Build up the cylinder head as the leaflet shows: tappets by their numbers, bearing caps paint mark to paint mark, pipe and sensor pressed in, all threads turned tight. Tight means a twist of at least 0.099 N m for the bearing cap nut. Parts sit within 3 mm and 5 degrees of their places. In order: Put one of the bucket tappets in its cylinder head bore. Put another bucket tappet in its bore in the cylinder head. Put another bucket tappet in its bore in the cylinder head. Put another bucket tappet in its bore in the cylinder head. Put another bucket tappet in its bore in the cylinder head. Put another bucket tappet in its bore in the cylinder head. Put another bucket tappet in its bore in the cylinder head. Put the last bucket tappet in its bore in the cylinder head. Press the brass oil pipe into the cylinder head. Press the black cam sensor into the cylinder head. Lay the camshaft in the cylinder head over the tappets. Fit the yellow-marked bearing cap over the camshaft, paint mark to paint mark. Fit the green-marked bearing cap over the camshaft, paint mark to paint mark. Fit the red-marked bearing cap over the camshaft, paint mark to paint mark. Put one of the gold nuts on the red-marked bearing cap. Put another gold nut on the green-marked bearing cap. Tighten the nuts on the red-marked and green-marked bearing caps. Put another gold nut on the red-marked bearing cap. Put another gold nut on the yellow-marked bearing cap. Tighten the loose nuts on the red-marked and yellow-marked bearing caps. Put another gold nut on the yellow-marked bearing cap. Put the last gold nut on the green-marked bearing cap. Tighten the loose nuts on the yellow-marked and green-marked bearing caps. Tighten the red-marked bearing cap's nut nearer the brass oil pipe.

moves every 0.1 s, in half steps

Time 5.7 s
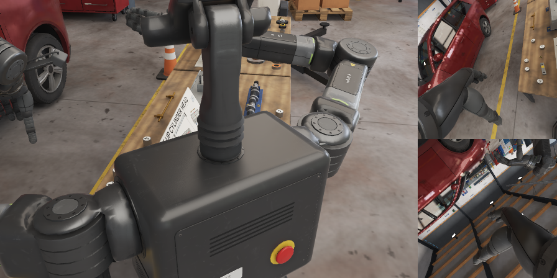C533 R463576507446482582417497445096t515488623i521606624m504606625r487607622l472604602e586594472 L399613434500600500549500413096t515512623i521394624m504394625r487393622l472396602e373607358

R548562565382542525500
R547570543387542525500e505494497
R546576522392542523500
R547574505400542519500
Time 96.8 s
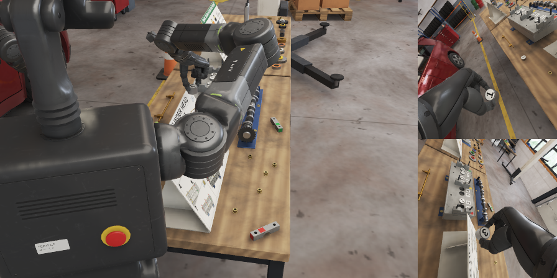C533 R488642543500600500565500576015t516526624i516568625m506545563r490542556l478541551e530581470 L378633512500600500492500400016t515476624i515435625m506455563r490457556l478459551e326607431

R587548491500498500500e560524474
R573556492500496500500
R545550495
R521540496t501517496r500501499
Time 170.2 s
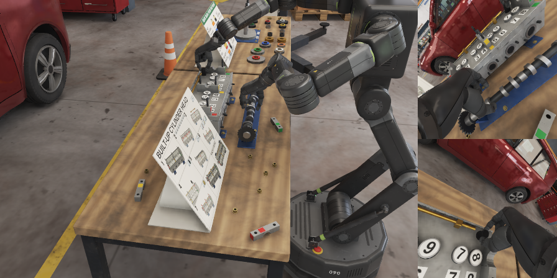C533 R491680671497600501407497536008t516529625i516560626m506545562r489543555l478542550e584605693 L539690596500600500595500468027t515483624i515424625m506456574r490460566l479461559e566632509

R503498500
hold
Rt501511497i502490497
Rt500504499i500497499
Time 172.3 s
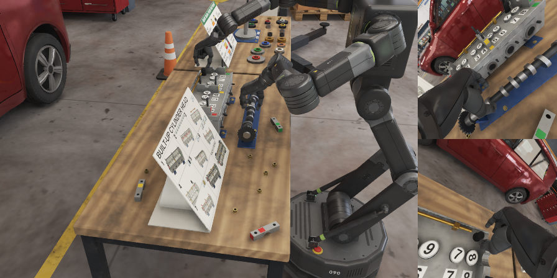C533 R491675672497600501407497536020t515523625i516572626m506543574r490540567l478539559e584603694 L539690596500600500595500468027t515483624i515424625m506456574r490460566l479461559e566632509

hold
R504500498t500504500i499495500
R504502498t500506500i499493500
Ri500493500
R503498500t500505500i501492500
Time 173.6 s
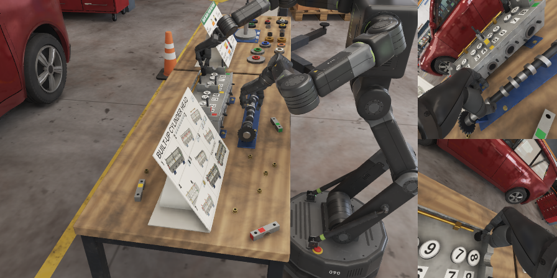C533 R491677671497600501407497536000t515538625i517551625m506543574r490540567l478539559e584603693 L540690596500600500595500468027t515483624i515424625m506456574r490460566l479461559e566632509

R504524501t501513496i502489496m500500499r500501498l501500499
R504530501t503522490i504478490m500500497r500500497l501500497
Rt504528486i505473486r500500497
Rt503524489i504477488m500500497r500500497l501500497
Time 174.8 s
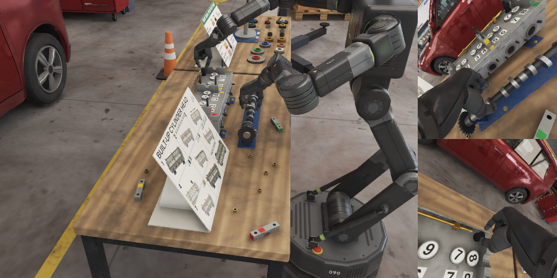C533 R491676672498600501407497536014t515526624i516567626m506543574r490540565l478539558e584603693 L539690596500600500595500468027t515483624i515424625m506456574r490460566l479461559e566632509

R504494498t500496500
R501506498 L503498500
R501520498
R501524498
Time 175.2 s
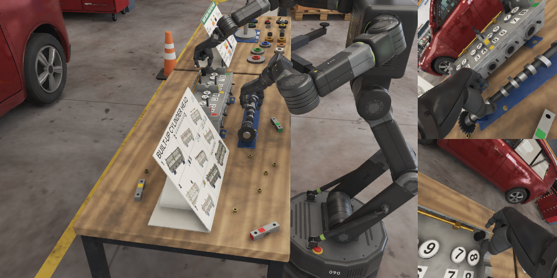C533 R491678671497600501407497536020t515522624i515571626m506543574r490540566l478539559e584604693 L540690596500600500595500468027t515483624i515424625m506456574r490460566l479461559e566632509

R503520500
hold
R503502500
hold
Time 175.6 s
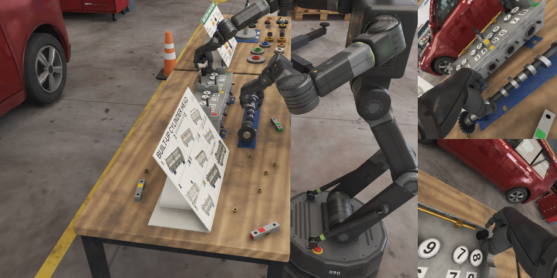C533 R491681671497600501407497536020t515522624i515571626m506543574r490540566l478539559e584606692 L540690596500600500595500468027t515483624i515424625m506456574r490460566l479461559e566632509

hold
Rt500504500i500497500
Rt500507500i500494500
hold
Rt500505500i500494500
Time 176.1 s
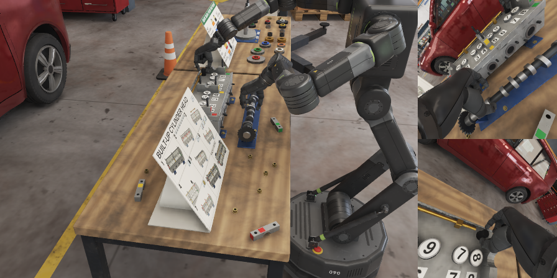C533 R491681671497600501407497536012t515528625i515566626m506543574r490540566l478539559e584606692 L539690596500600500595500468027t515483624i515424625m506456574r490460566l479461559e566632509

Rt500505500i500494500
Rt500499500i500494500
Ri501494500
Rt501507498i501494498l501500500
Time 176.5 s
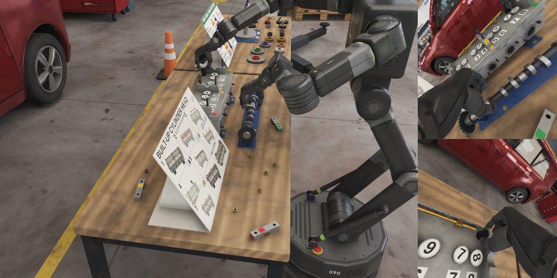C533 R491681671497600501407497536010t515528625i515561626m506543574r490540566l478539559e584606692 L539690596500600500595500468027t515483624i515424625m506456574r490460566l479461559e566632509

R503498500t501516496i502487495m500500497r500500498l501500498
Rt502523493i503480492r500500497
Rt502523492i504479491m500500497r500500497l501500497
Rm500500497r500500497
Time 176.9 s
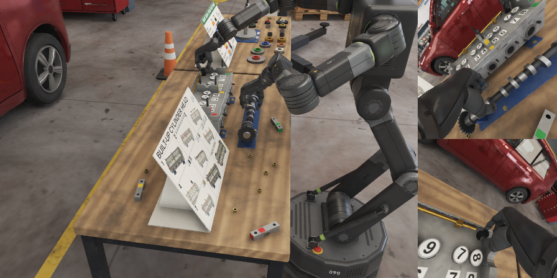C533 R491681671497600501407497536007t515530624i517560625m507544571r490541563l479539556e584606692 L539690596500600500595500468027t515483624i515424625m506456574r490460566l479461559e566632509

R503494500m500500497r500500497l501501498
Rm500500497l500500498
R501492498m500500497r500500497l500500498
hold
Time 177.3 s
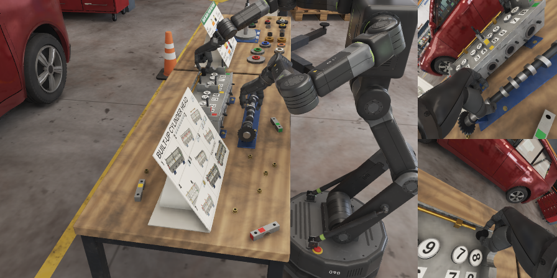C533 R491681672498600501407498536007t516530624i518560625m507544567r490541561l479539554e584606692 L539690596500600500595500468027t515483624i515424625m506456574r490460566l479461559e566632509

R504490498m500500497r500500497l500501498
hold
hold
Rm500501498r500501497l500501498
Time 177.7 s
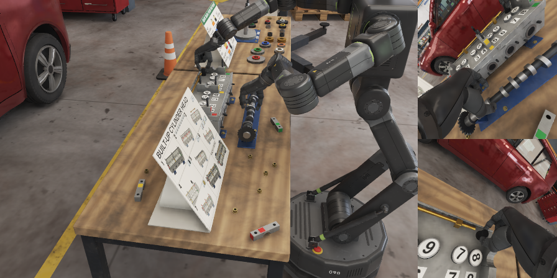C533 R491681672498600501407498536007t516530624i518560625m507544564r490542560l479540553e584605693 L539690596500600500595500468027t515483624i515424625m506456574r490460566l479461559e566632509

R504492498t501517495i501484494r500500498l500501499
R503494497t500506499i500495499m500500501r500499500l500500501e498498496
R503498497t500499500i500501500r500499501l500499501e495498493
Rt500499500m500499501r500499502
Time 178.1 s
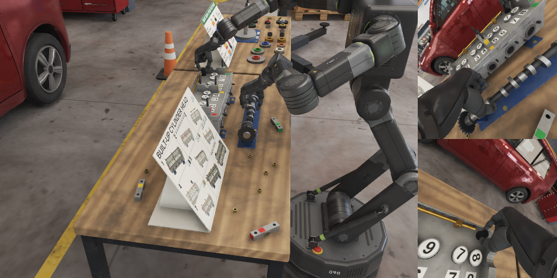C533 R491681672498600501407498536010t516528625i517561626m507544565r490542559l478540553e584605692 L540690596500600500595500468027t515483624i515424625m506456574r490460566l479461559e566633509

Rt500499500i500501500
R503500500t500498500i500502500
Rt500495500i500506500m500500502r500499501l501500501
R504498501t500490499i499512499m500500505r500500503l500500502
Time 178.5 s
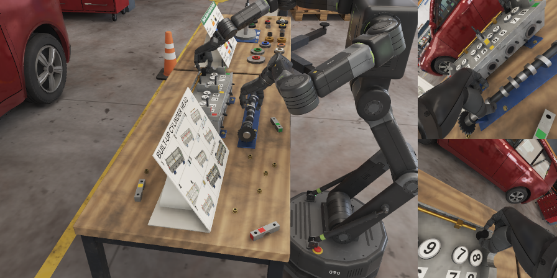C533 R491680671498600501407497536015t516525625i517566626m507543566r490542560l479540553e583605692 L539690596500600500595500468027t515483624i515424625m506456574r490460566l479461559e566633509

R504494501i498512500m500500506r499500504l501498503
R503476503t499494500i498508500m500500506r499499504l500499504
R506458499m500500504r499499505l500500504
R527446489499494502500m500500503r500499503
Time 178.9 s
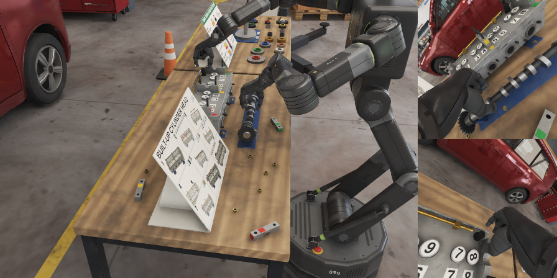C533 R492675671497600501407497536028t515517625i515576626m507543573r489541566l478539558e584602693 L539690596500600500595500468027t515483624i515424625m506456574r490460566l479461559e566633509

R551452475500488500500
R574472465501484498500l501500501e528464538
R589498456500484497500e530474537
R596516454500484497500
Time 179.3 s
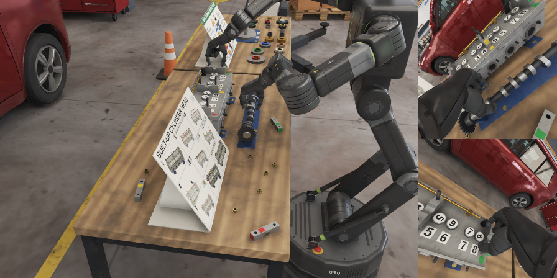C533 R508671663498600501403497525028t515517625i515576626m507543574r490541566l479539559e591595702 L540690596500600500595500468027t515483624i515424625m506456574r490460566l479461559e566633509

R595526456500484497500
R593530454498486499500
R593534454500486497500e516514521
R592534453500486497500e512512514
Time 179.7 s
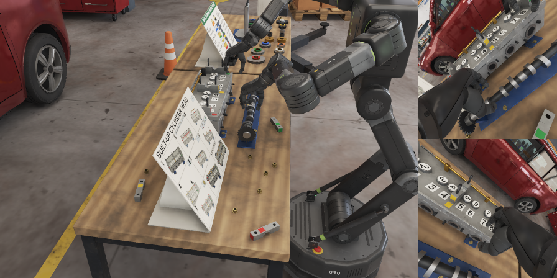C533 R528677654498600501401498514028t515517625i515576626m507543574r490541566l479539559e596597708 L540689596500600500595500468027t515483624i515424625m506456574r490460566l479461559e566632509

R590536455500486497500e507514508
R588542458500486497500e506524505
R580540462498486499500
R558536472498490499500
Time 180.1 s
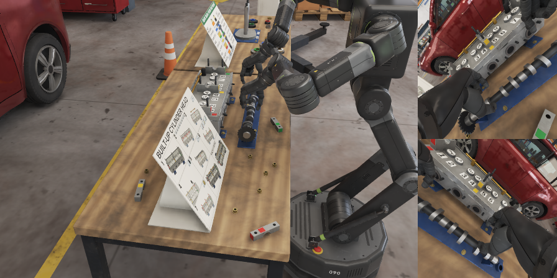C533 R545686645499600500400499505028t515517625i515576626m507543574r490541566l479539559e597602710 L540690596500600500595500468027t515483624i515424625m506456574r490460566l479461559e566632509

R535530482501494498500
R515516491501496498500
R505506497
hold
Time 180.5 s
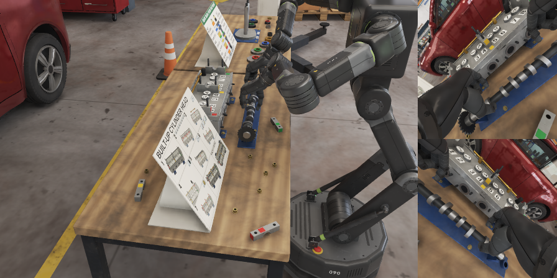C533 R548690643500600500400500502028t515517625i515576626m507543574r490541566l479539559e597605710 L539690596500600500595500468027t515483624i515424625m506456574r490460566l479461559e566632509

R503498500
R503500500 L503500500
R500516500 L503516500
R499534502 L503532500500502500500
R499542502499502502500e493522492 L503540500
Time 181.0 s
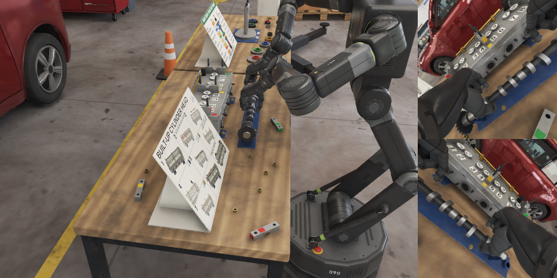C533 R548694644500600500400500502028t515517625i515576626m507543574r490541566l479539559e596608709 L540694596500600500595500468027t515483624i515424625m506456574r490460566l479461559e567634509

R500538500e495522493 L503538500
R501532498 L501534498
R504526498 L503526500
R503512500500500500500 L503512500
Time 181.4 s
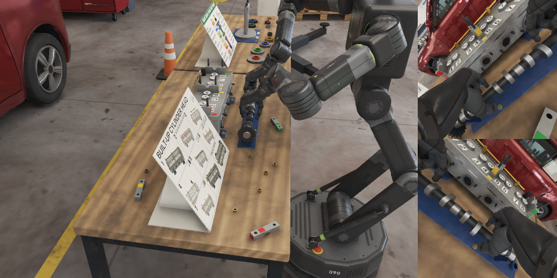C533 R548701644499600500400499503028t515517625i515576626m507543574r490541566l479539559e596613708 L540701596500600500595500468027t515483624i515424625m506456574r490460566l479461559e568638509

hold
hold
hold
R500498500t500506500i500494500 Lt500495500i500505500
R500498500500498500500 L500498500502498501500
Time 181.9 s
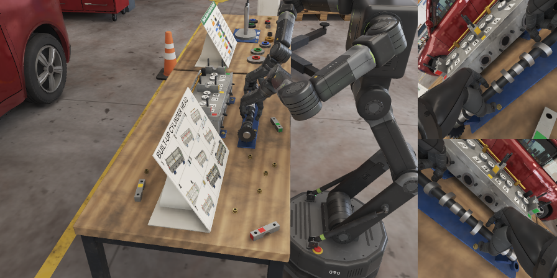C533 R548702644500600500400500503024t515520625i515573626m507543574r490541566l479539559e596613708 L540702596500600500595500468024t515480624i515426626m506456574r490460566l479461559e569638509

Rt500505500i500494500 Lt500495500i500505500
R503498500500500500500t500505500i500494500 L503498500500500500500t500496500i500506500
R503498500500502500500t500505500i500494500 Lt500496500
Rt500505500i500494500 Lt500496500i500506500
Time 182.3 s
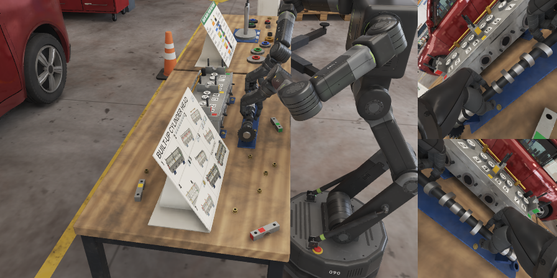C533 R548702644500600500400500503014t515526625i515566626m507543574r490541566l479539559e596613708 L540702596500600500595500468015t515475624i515433626m506456574r490460566l479461559e569638509

Rt500505500i500494500 Lt500496500i500506500
R501498498t500505500i500494500 Lt500496500i500506500
Rt500505500i501493500 Lt500496500i501506500
Rt500506499i500498499 Lt500496500i500501499
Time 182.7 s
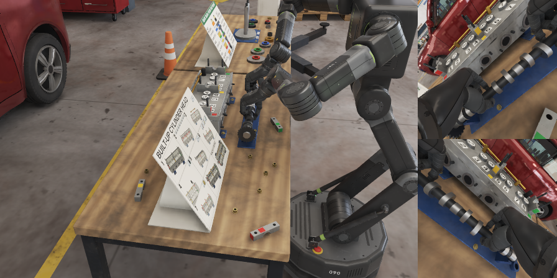C533 R547702644500600500400500503007t515530625i516561627m507543574r490541566l479539559e596613708 L540702596500600500595500468008t515470624i515437626m506456574r490460566l479461559e569638509

Rt501513496i502486495m500500499r500500498l500500499 Lt500496500i500500499
Rt503526490i505473488m500500497r500500497l500500498 Lt500495500
Rt504535483i507464480l500500497 Lt500489497i502516496m500500499r500500499
Rm500500497r500500497 Lt502477491i505529489m500500497r500500497l500500498
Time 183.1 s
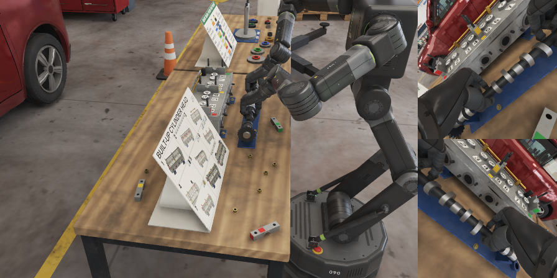C533 R548702644500600500400500503003t516534624i516559625m507543571r490540564l479539557e596613708 L540702596500600500595500468005t515467624i515438626m506456574r490460566l479461559e569638509

Ri507464481m500500497r500500497l501501498 Lt504467484i508537481l501500497
Rm500500497r500500497l501501498 Lm500500497r500500497
R501490498m500500497r500500497l501501498 L503492500t503467484i507536481m500500497r500500497l501499497
R501486498 L503488500m500500497r500500497
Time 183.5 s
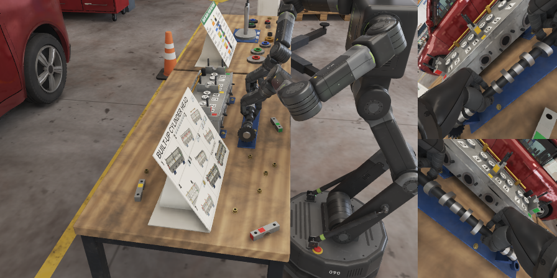C533 R548702644500600500400500503003t516534624i516559626m507544568r490540560l479540554e596613708 L540702596500600500595500468003t516465624i516439626m507456570r490460562l479460555e569639509

R501474498i507464480m500500497r500501497l500500498 L502474501m500500497r500500497l500500498
R501458498 L502458501t503469485m500500497r500499497l500500498
R503442500t503532485m500500497r500501497l500500498e502460507 L502436501e488468496
R503426500e504450508 L502414501t503468484m500500497r500499498l500499498e484460495
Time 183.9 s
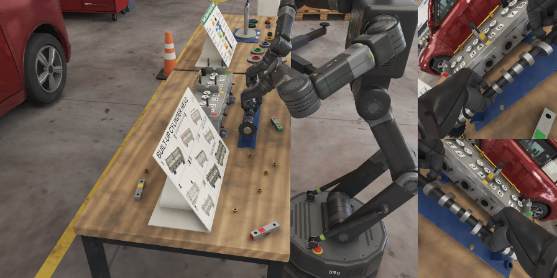C533 R548693644500600500400500503003t516534624i516559626m507544564r490541557l479541552e596609709 L540694596500600500595500468003t516466624i516440626m507456567r490459558l479460553e568636509

R503412500e508444509 L502402501e484456495
R501406498m500501499r500501499l500501499e512444510 L500400500m500500497r500499498e484454497
R493404499e512440507 L493398502e483450499
R485408503e512442504 L483402505m500499498r499499499l500499499e482452503
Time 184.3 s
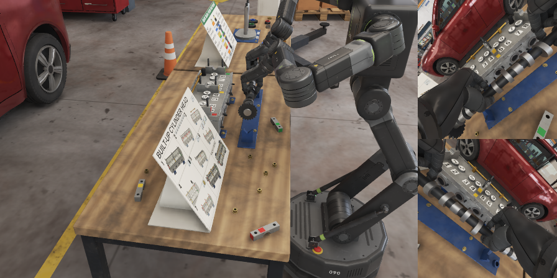C533 R546675644500600500400500503003t516534624i516559626m507545563r490542556l478541551e599597711 L539674596500600500595500468003t516466624i516440626m507456563r490458557l478459552e564627508

R464416507502500501500e508450499 L462412508500502503500e484456507
R444430509e501460493 L444426512e483460515
R426452512500498503500e491474485 L427446513e485470519
R417470513e484488482 L418464516500500503500e486480524
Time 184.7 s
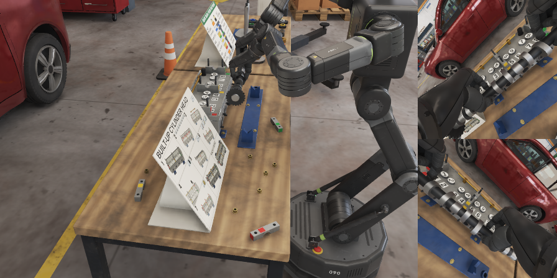C533 R535663646499600500400499503003t516534624i516559626m507545563r490542556l478542551e599588710 L528663598499600500595501468004t517466624i516440626m507455563r490458556l478458551e561619511

R415484513500500503500e476498476 L415480516e487488526
R415490513499500504500e473504473 L413486515502500504500e486494533
R416494515501500506500e471508469 L415488516e487494536
R416494515e468512466 L418490516502500504500e487494538
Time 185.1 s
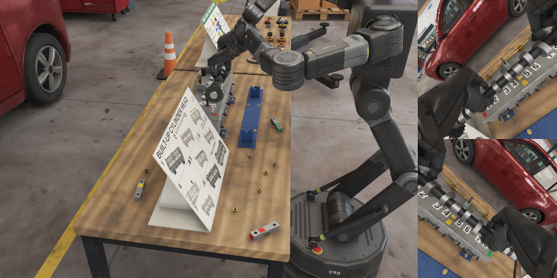C533 R514662650497600500400497503003t516534624i516559626m507545563r490542556l478542551e594589704 L506662602498600500595502468004t517466624i516440626m507455562r490458556l478458551e558617517

R422502514e468520464 L422500514e490498538
R434514511499500504500e471524466 L433510513501500506500e491504539
R458532507e477530474 L457524509e497512526
R482538503e484530482 L482534503e502518514
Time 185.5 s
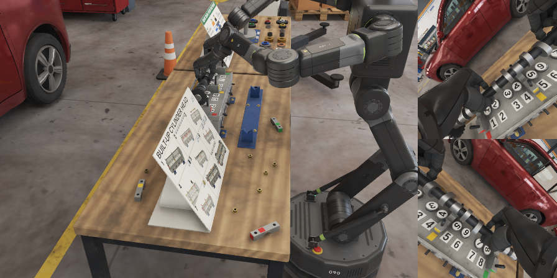C533 R501668652496600500400496503003t516534624i516559626m507545563r490542556l478542551e588593698 L493667604496600500595504468004t517466624i516440626m507455562r490458556l478458551e556618525

R498538499e489528488 L499536502e504522508
R504530498e492524491 L504528501e503518505
R506516499e495516493 L504510501e502510504
Re497508495 Le500502503
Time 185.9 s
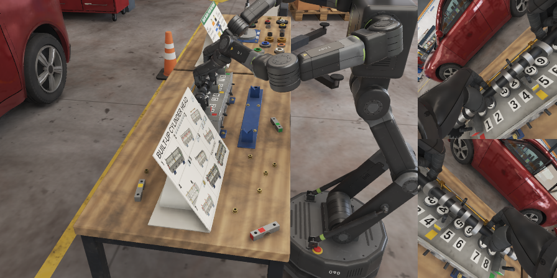C533 R500674652496600500400496503003t516534624i516559626m507545563r490542556l478542551e587598697 L493674604496600500595504468004t517466624i516440626m507455562r490458556l478458551e557623526

hold
R504494498
L506490499
R507498498 L504494498
R508502496 L504500498
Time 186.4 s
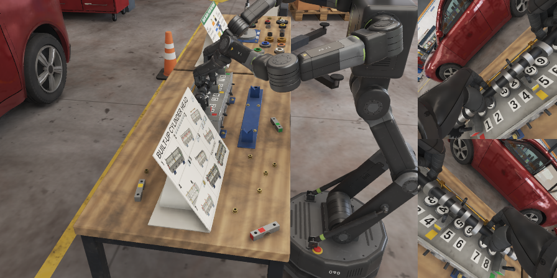C533 R501674652496600500400496503003t516534624i516559626m507545563r490542556l478542551e587598697 L493674604495600500595505468004t517466624i516440626m507455562r490458556l478458551e557623526

R508508496 L504504498
R505508497 L503506500
R504510498 L503506500
R504508498 L504504501
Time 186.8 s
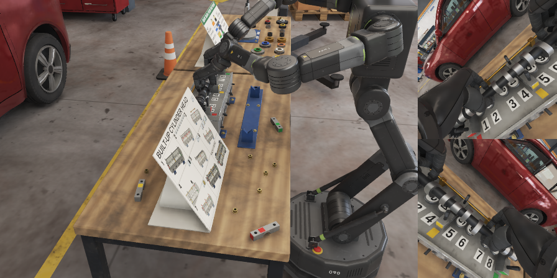C533 R501678652496600500400496503003t516534624i516559626m507545563r490542556l478542551e586600697 L493678604495600500595504468004t516466624i516440626m507455562r490458556l478458551e558624526

R504508498 L504504501
R504506498 L503502500t502467484r500499499
R504502498 L503498500
hold
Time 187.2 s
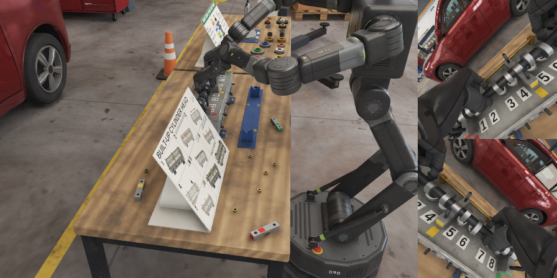C533 R501680652496600500400496503003t516534624i516559626m507545563r490542556l478542551e586602696 L493680604495600501595505468004t516467624i516441625m507455562r490457556l478458551e558626526

hold
R504498498502498501500t502525490i506471486r500501500 L504500498t501474489i505527487
Rt501509498i502490497r500501500 Lt500491497i501510497
Rt500499500i500501500r500499500 Lt500501500i500499500
Rt500499500i500501500r500499500 Lt500501500i500499500
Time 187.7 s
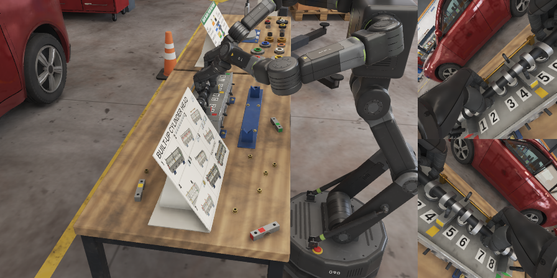C533 R501680652495600501400495502005t516533624i516561626m507545563r490543556l478542551e586602696 L493680604495600501595505468006t516468624i515439626m507455562r490457556l478458551e558626527

Rt500499500i500501500 Lt500501500i500499500
Rt500498499i500501499 Lt500502500i500499500
Rt500495500i500505499m500500502r500500501l500499501 Lt500505500i500495500m500500502r500501501l500501501
Rt500489500i500511499m500499505r500498503 Lt500511500i500489499r500501502
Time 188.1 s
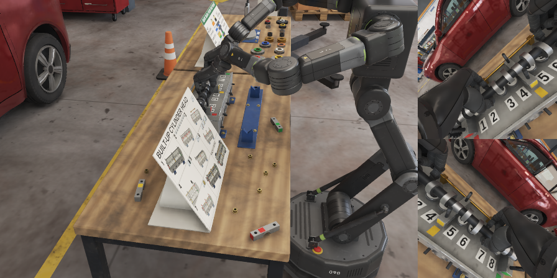C533 R501680652495600501400495502010t516530624i515564626m507545564r490542556l478541551e586602696 L493680604495600501595505468010t516471624i515436626m507455563r490458556l478459551e558626527

R503496500t500488500i500514499m500499504r500499506l501498505 L503498500t500514500i500485499m500501507r500500505l501502505
R503490500t500492500i500508500m499499507 L503492500t500516500i500484499m500502508r500501504l501501504
R503476500m499500506r500500503 L501476498t499517500i500484500m500501508r500501507
R503462500m500500505r500500502l500500504e502474501 L501458498t499518500i499483500l501501503e495474496
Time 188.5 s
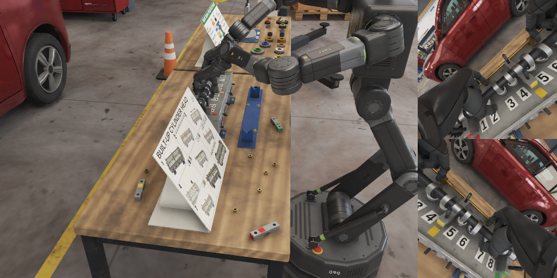C533 R501679652495600501400495502026t515519624i515576625m506543570r490541562l479539555e586601697 L493679604495600501595505468034t516487624i515419625m507457571r490459561l478460555e558625526

R503448500i500499500r500500502 L503440500t500518500i500483500r500501504
R502436501m500500501 L506426499501500498500t500517499i500484499r500500502l500501502
R503428500r500500502l500500501 L513414497i500490498r500500501l500500502
R503424500 L519402495500500497500i500495499m499500501
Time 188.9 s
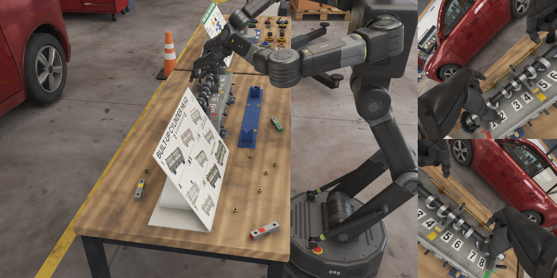C533 R501666652495600501400495502026t515519624i515575625m506543574r490541564l478539559e588594698 L494663604496600501595504468070t515511623i515396624m507456574r490460566l479461558e556618525

R503436500r500500502e506466499 L528400494e495448491
R503454500 L536402493498500496500
R501476498 L542408493
L545418492498502496500
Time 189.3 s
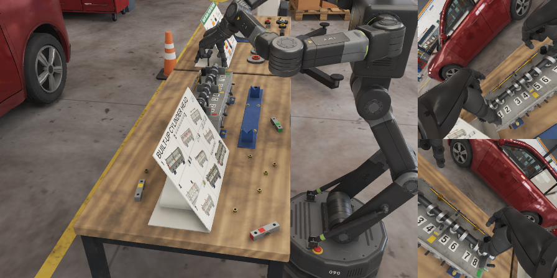C533 R501656652495600501400495502026t515519624i515575625m506543574r490541566l478539559e589588698 L501643603498600500595502468072t515512623i515394624m506456574r490460566l479461559e556607522

R503498500 L536436493
L528456494500500497500
L515478497
hold
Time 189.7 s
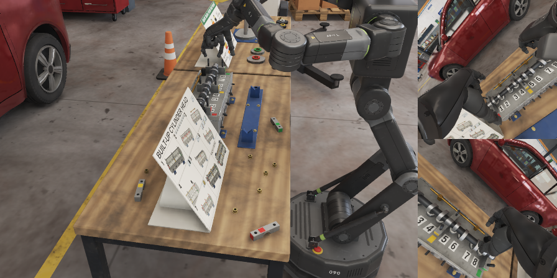C533 R501656652495600501400495502026t515519624i515575625m506543574r490541566l478539559e589588698 L507633601499600500595501468072t515512623i515394624m506456574r490460566l479461559e556603520

L503498500
hold
hold
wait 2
B498503498
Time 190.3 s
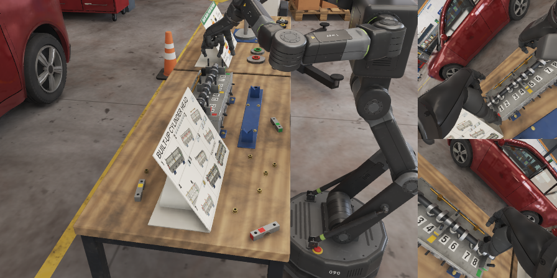C533 R501656652495600501400495502026t515519624i515575625m506543574r490541566l478539559e589588698 L507633602500600500595500468072t515512623i515394624m506456574r490460566l479461559e556603520

B496506496
B495509494
B494512493
B492515491
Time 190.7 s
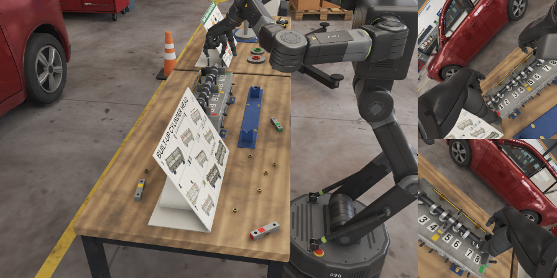C533 R504656651495600501400495504026t515519624i515575625m506543574r490541566l478539559e592588695 L508633600500600500594500466072t515512623i515394624m506456574r490460566l479461559e556603518

B490518488
B488520486
B486523485
B485526483
